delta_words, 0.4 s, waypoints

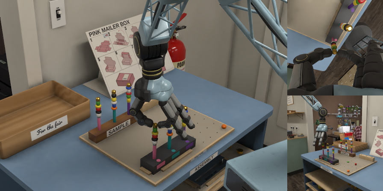R 46 746 1145, 8 100 -3, 95 -8 -31, 13, tips 0 -20 158, 30 106 172, 0 16 160, -30 100 175. Camera 919, 1 49 87, 100 -1 0

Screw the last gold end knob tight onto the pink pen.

R up 9 away 1 ccw 44 open 10t500496500i500511492m500505499r500517488
